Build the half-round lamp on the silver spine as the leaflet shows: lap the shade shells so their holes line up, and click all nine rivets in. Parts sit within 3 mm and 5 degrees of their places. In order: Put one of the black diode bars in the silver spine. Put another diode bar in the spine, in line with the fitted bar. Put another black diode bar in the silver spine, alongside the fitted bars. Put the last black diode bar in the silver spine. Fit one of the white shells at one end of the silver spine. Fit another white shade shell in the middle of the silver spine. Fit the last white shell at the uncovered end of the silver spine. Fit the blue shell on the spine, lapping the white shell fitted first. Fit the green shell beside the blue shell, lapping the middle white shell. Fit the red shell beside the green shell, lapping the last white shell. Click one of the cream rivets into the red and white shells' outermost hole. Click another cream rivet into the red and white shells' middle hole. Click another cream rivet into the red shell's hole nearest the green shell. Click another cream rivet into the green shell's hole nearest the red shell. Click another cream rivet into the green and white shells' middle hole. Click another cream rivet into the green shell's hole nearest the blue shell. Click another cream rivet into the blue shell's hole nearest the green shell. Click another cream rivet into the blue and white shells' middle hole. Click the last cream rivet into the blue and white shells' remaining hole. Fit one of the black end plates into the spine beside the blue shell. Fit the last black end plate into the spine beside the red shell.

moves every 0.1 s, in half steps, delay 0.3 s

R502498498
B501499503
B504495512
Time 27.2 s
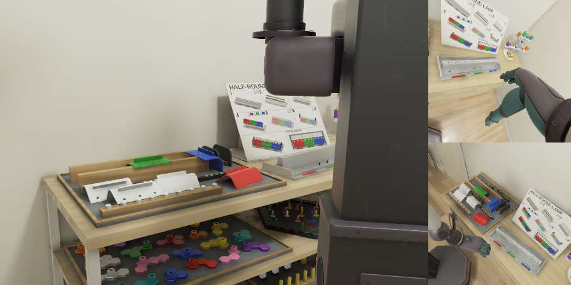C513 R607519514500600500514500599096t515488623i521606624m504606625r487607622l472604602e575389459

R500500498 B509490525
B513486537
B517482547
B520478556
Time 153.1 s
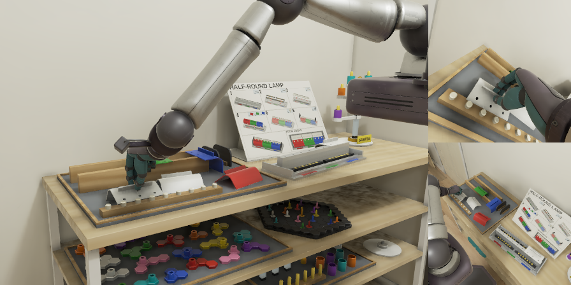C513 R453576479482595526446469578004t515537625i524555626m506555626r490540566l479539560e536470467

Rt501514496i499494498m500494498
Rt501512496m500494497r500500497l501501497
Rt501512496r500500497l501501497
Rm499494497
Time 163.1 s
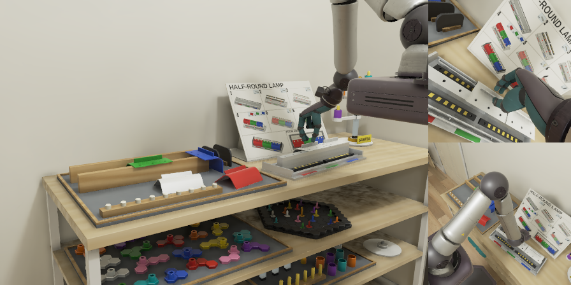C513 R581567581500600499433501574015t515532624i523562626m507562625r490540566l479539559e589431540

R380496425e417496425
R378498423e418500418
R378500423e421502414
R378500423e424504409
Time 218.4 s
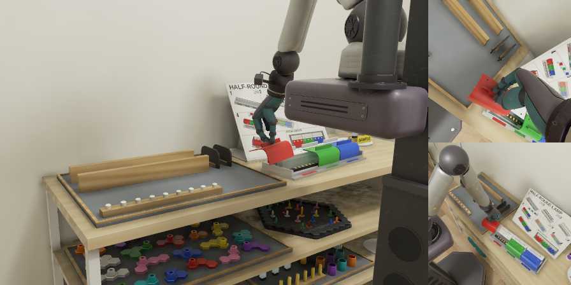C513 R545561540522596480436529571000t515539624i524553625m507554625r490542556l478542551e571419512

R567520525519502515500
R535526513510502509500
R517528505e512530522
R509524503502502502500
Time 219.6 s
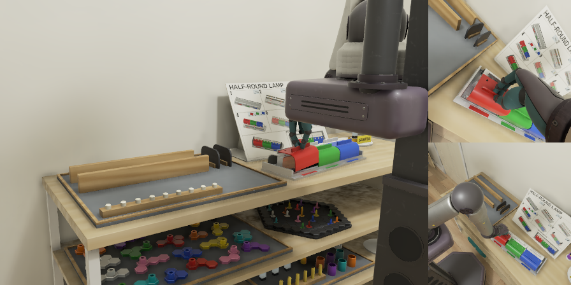C513 R569567551504600503436500577000t515539624i524553625m507554625r490542556l478542551e603430519

hold
R502500498499502506500
R502502500497504509500
R502506500497504509500
R502508500
R502512500
R502512500
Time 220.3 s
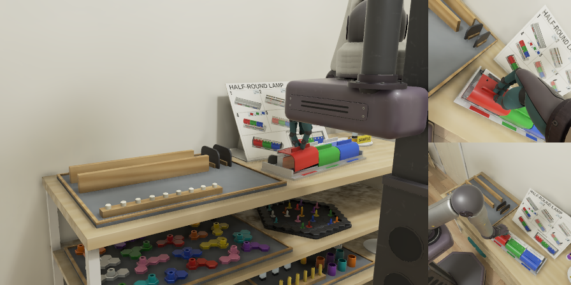C513 R569568551500600502437499578000t515539624i524553625m507554625r490542556l478542551e606431519

R500510498
R497506496
R497504496500500502500
R502504498499500504500
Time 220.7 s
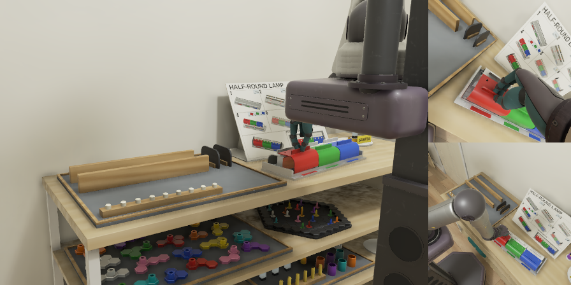C513 R569570551499600501438499578000t515539624i524553625m507554625r490542556l478542551e607433520

R504504501497500505500
R506504501495500505500
R504502501497500505500
hold
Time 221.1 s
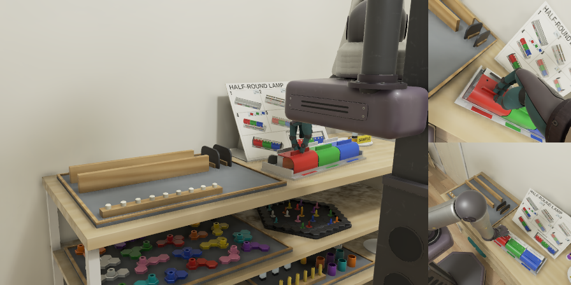C513 R569570551498600501438498578000t515539624i524553625m507554625r490542556l478542551e607434521

hold
hold
hold
Rt501506498i499497499m499497499
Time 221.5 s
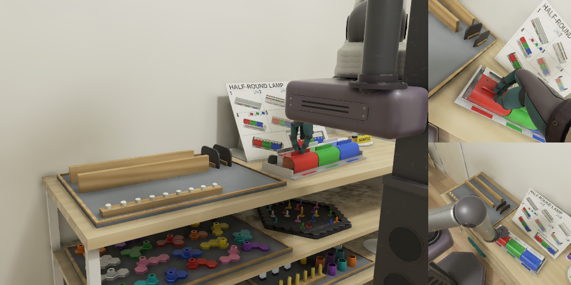C513 R569571551496600499437498578000t515539624i524553625m507554625r490542556l478542551e612435520

Rt499500500i500499500m500499500
Rt500498500i500502500m500502500
Rt500496500i500504500m501504500
Rt500494500i500509500m500508500r500499502l500499501
Rt500495500i500507500r500497503l501497503
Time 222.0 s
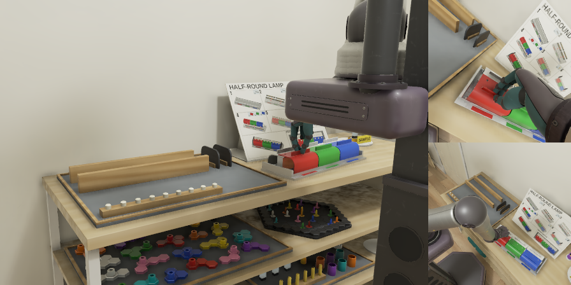C513 R569571551496600499437498578002t515537625i524554626m507554625r490542556l478542551e612436520

Rt500497500r500499506l500499504
Rr500499504l500499503
Rr500500503l500499505
Rr500500502
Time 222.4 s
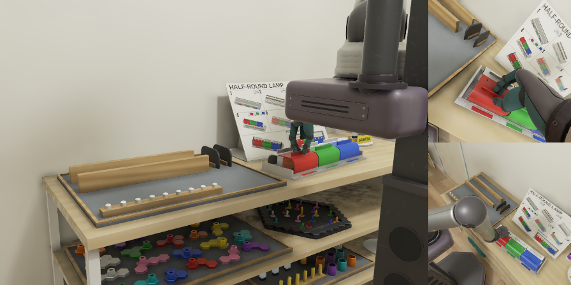C513 R569571551496600499437498578015t515532624i524561625m507561625r490540558l479540553e612435520

Rr500500502l501500504
Rr500500502l501500502
Rr500500502
Rr500500502
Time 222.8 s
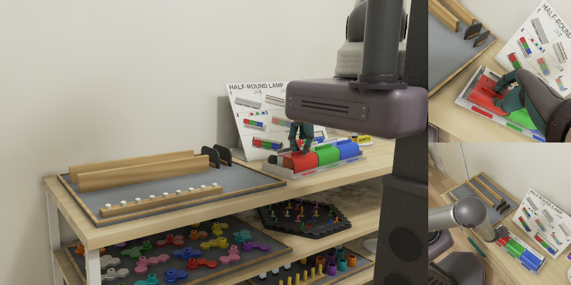C513 R569571551496600499437498578016t515531624i524562625m507562625r490540563l478539558e612435520

Rr500500502
R500492498
R502482498
R502474498
R502472498
R500478498
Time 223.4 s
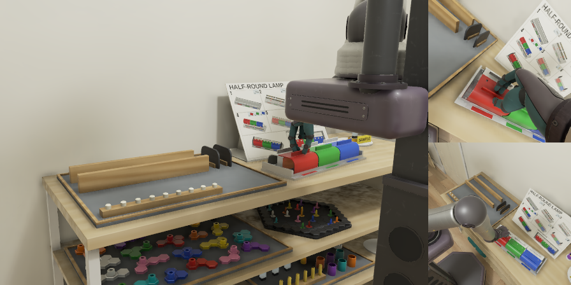C513 R569571551496600499437498578016t515531624i524562625m507562625r490540566l479539559e612435520

hold
R500492500
hold
hold
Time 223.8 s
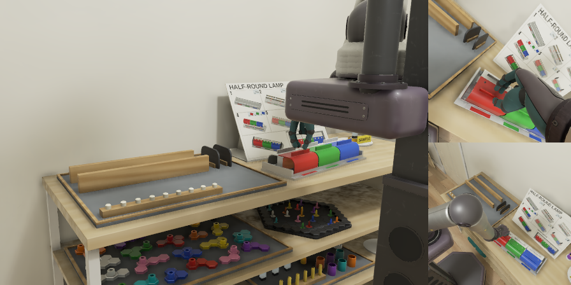C513 R570567551496600499437498578016t515531624i524562625m507562625r490540566l479539559e612432517

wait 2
Rt500496501i500506502m499496498
Rt499483503i498521503m498486486
Rt500468501i498534501m499480467
Rt500463498i494535497m501488459
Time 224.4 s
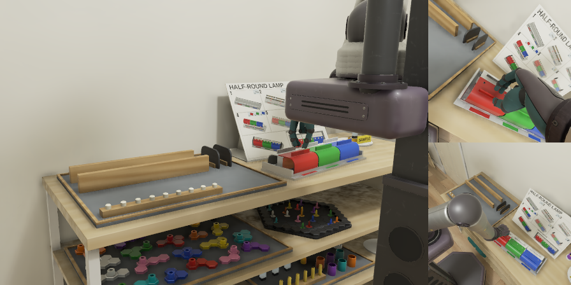C513 R570566552496600499437498578017t515531625i524563626m506561625r490540566l479539559e613431517

Rt501472496i494523495m501497467
Ri494510497m501501482
Ri497505498
hold
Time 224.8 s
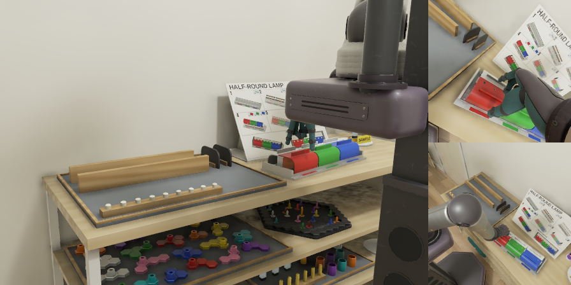C513 R570566552496600499437498578064t515493625i518601626m506544582r490540566l479539559e613431517

R497500494t500505501i500495501m500500499
R481498483t500511501i500489501
R456498467t500515501i500484501
R428498447500502500500t500513500i500487500
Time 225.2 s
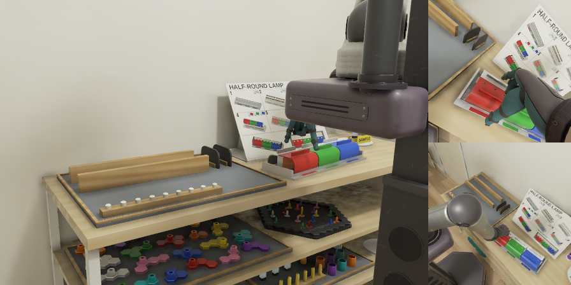C513 R569566552496600499437498578072t515488623i515605624m506544575r490540566l479539559e613431517

R405498431t500512500i500487500
R394500420500504498500t500513500i500487500
R387500415t500513500i500487500
R384500412t500511500i500488500
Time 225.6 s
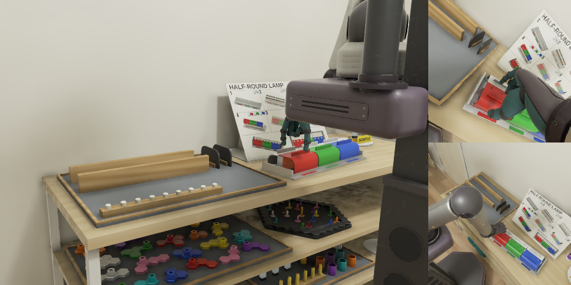C513 R560566545495600499438498578044t515506624i515586625m506544575r490540566l479539559e601430520

R386498411502502498500t500509500i500489500
R386498409502502498500t500508500i500496500
R386498409502504498500t500509500i500496500
R384500410t500500499i500497500e363510468
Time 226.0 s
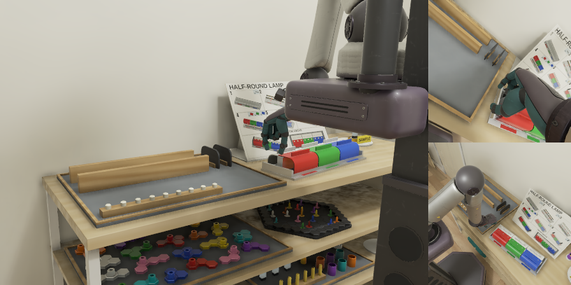C513 R543566533496600499439499579024t515519624i515572625m506544575r490540566l479539559e583429522

R384500412500504498500t500504499i500491499m500500498r500501498l500500499e369510457
R384500412t500501500i500499500m500500499r500501500l500501500e378508447
R384498412t500507499i500497499m500500499r500500499l500500499e382506438
R384498412500504500500t500499500i500501500m500500501r500500501l500500501e392508433
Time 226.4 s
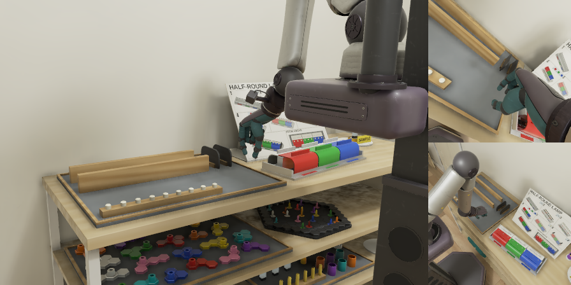C513 R522566517497600500440499580014t515525624i516565625m506544574r490540566l479539559e555431518

R384498410t500503499i500495499m499500500r500500499l500500499e399508430
R384500412500504498500t500497501i499503501m500500501r500500501l500500501e409510426
R384498412t500503500i500498500m500500499r499500500l501500500e419512426
R384498412500502498500t501508498i501494498m500500497r500500498l500500498e425516429
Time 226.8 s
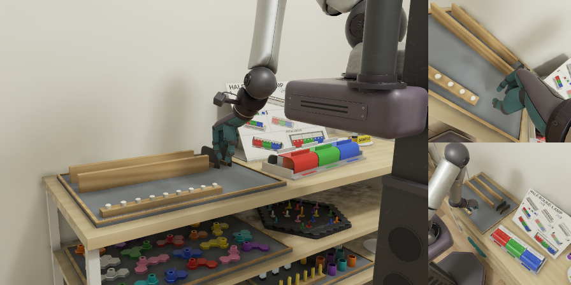C513 R503566504498600500442499581010t515528623i516562625m506544574r490540565l479539559e537432508

R384498412t500501500i500501500m500500501r500500501l500500501e432520432
R384498410500504500500i499504501m500500502r500500501l500500501e437524435
R384498412t499495502m500500502
R384498412500504500500
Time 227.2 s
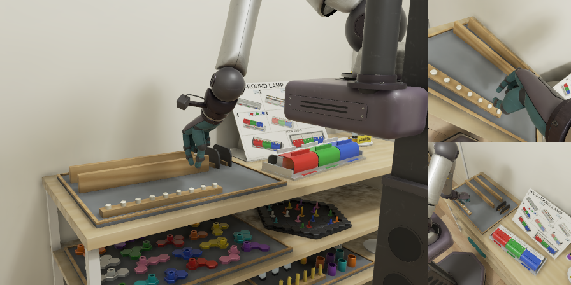C513 R486566492499600500443500582003t516533623i516559624m506544572r490540564l479539558e527433499

R384498412
R384498412500502498500
R386502413500502498500
R393514418500502500500
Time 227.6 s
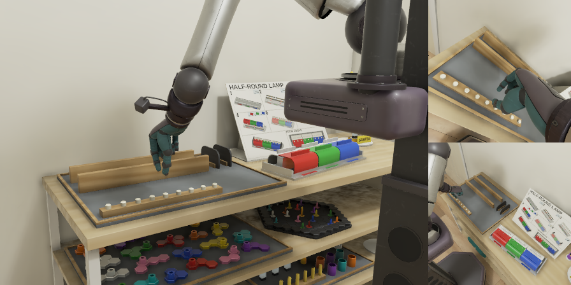C513 R464566476499600500445500583011t515528625i515564625m506544574r490540566l479539560e514439486

R407532426500502500500
R435550448
R463558470
R484544487
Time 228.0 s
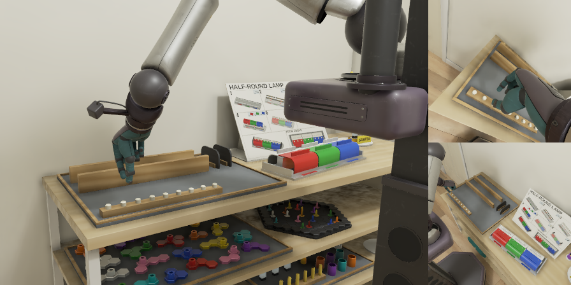C513 R446568463500600500446500584011t515528625i515564625m506544574r490540566l479539560e506448478

R495524495
R500508498
hold
hold
